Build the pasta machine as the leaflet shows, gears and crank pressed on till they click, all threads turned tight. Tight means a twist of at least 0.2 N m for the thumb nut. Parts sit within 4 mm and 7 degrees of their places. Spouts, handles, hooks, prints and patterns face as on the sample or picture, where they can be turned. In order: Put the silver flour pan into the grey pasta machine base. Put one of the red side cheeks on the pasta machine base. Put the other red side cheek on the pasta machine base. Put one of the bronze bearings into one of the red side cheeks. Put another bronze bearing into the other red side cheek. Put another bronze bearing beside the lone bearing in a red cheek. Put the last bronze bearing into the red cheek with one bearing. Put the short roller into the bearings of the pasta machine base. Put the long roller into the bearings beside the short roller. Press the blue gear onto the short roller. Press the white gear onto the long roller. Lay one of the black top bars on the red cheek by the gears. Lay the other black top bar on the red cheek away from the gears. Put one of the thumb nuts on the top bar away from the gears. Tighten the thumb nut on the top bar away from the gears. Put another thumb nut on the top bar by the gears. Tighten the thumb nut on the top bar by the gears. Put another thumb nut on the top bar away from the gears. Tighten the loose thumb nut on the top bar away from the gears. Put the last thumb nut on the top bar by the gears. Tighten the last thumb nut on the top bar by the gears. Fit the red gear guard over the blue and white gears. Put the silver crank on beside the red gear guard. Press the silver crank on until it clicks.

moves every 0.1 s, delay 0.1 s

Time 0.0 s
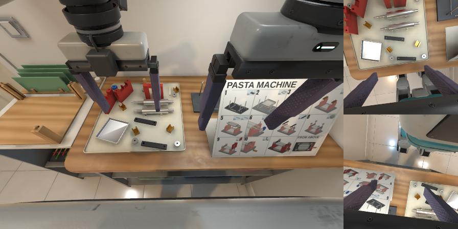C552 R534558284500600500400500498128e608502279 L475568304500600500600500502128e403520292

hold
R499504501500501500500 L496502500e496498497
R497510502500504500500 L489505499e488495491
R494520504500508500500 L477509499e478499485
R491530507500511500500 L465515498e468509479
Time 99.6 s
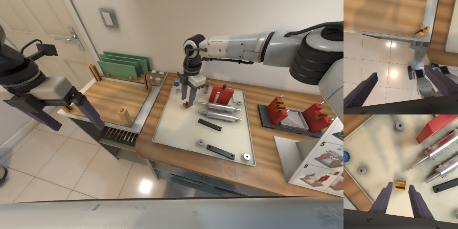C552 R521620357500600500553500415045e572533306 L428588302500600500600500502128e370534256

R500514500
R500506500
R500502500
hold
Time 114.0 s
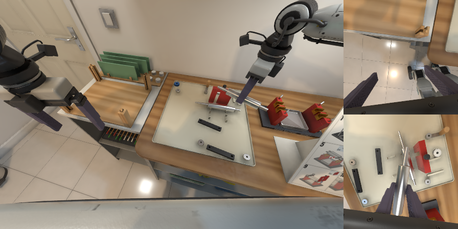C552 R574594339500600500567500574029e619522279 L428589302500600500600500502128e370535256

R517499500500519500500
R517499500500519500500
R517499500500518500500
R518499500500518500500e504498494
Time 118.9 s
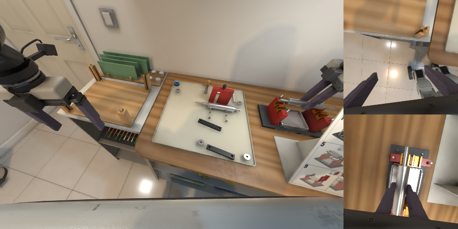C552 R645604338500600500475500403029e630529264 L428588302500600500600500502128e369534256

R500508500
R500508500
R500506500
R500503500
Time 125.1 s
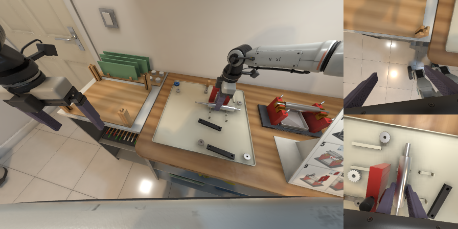C552 R560624354500600500477500403029e600531296 L428588302500600500600500502128e370534256

R480473490500490500500
R470483486500485500500
R465496483500482500500e487492506
R463502483500481500500
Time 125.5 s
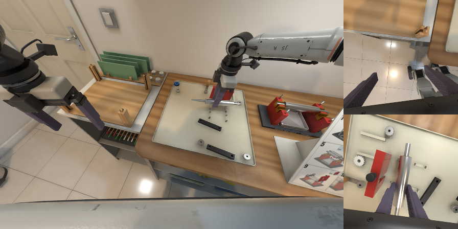C552 R552615351499600500492500400029e599526296 L428588302500600500600500502128e370534256

R463502483500481501500
R463502482499481501500
R463502482499481500500
R463502482500481500500
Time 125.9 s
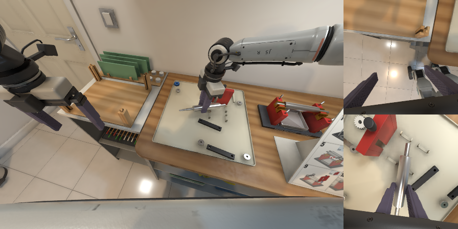C552 R536616343499600499521500402029e593525299 L428589302500600500600500502128e370534256

R463502482500482501500
R464502483500482501500
R467503485500483501500
R477506489500488500500
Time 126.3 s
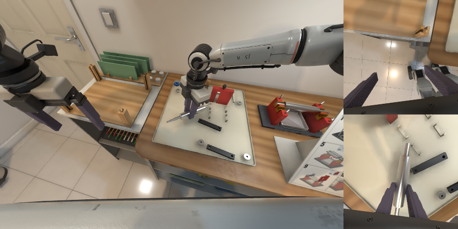C552 R520618335498600499548500412029e583526302 L428589302500600500600500502128e370534256

R488509494500494500500
R496507498
R499502500500499500500
R500499500
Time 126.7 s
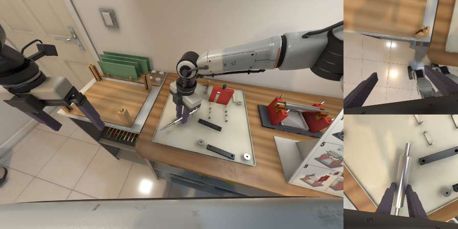C552 R513621332498600498558500419029e579529304 L428589302500600500600500502128e370534256

hold
hold
R500502500
R500505500
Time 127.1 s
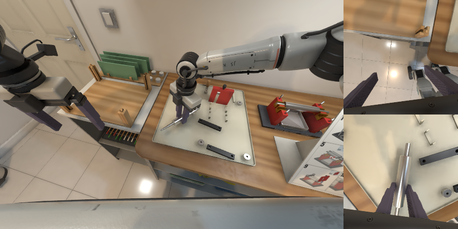C552 R513621332498600498559499419029e578529304 L428589302500600500600500502128e370534256

R500508500501500499500
R500507500
R500505499
R500503500
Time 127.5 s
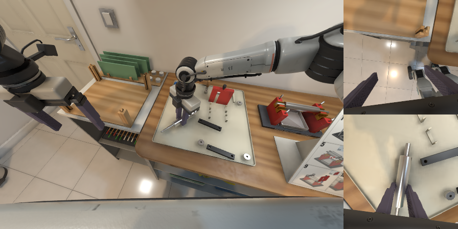C552 R513625332499600499559500419029e578530304 L428589302500600500600500502128e370534256

hold
hold
hold
R500501500500500501515
hold
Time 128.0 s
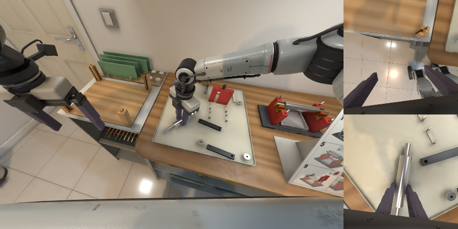C552 R513626332500600499559500419029e577531304 L428589302500600500600500502128e370534256

hold
hold
hold
hold
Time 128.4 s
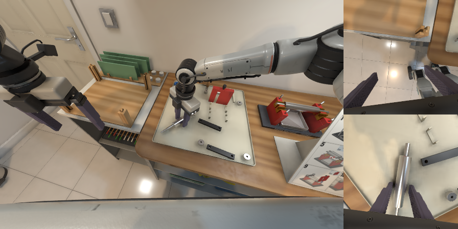C552 R513626332499600499559500419044e578531304 L428589302500600500600500502128e370534256

hold
hold
hold
R500500500498500502500
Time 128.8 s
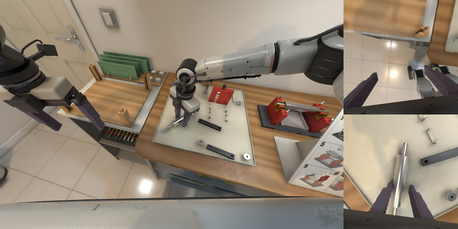C552 R513626332499600499559500419044e578531304 L428589302500600500600500502128e370534256

R500499501497500504500
R500499501495500508500
R500499501492500511500
R500499502491500513500
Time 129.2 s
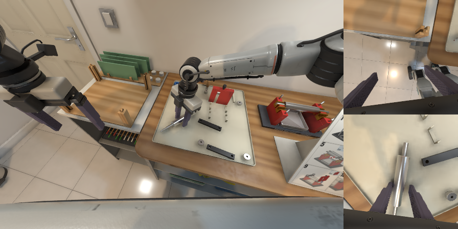C552 R513626332492600495559500419044e581533304 L428589302500600500600500502128e370534256

R500498501490500513500
R500497502490500514500
R500497502491500514500
R501498502491501514500
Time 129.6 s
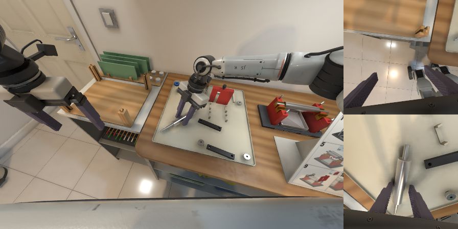C552 R513625333473594480559500419044e588541302 L428589302500600500600500502128e370534256

R500497502490501514500
R500497502491500513500
R500497502492500512500
R500497501494500509500
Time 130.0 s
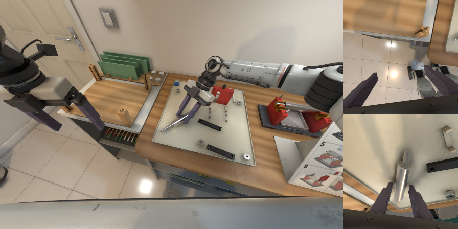C552 R513624334454583467558501419044e591549300 L428589302500600500600500502128e370534256

R500498501496500506500
hold
hold
hold
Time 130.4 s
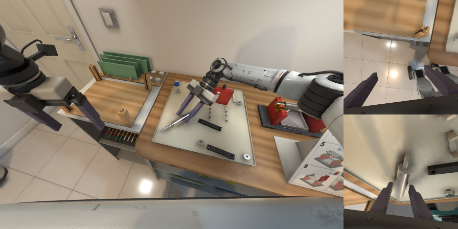C552 R513623334446575462558501419044e590553300 L428589302500600500600500502128e370534256

hold
R500500500500500500460
R500500500500500500460
R500500500500500500460
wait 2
R500500500500500500462
